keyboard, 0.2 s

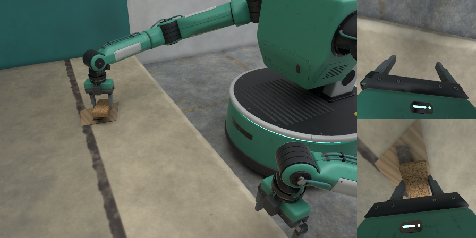R -326 627 996, 0 100 0, 100 0 -2, 61. L 241 603 403, 0 100 0, 41 0 -91, 110. Camera 696, 0 57 82, 100 0 0

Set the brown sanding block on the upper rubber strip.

R> a17 f14 w27 e2 x11
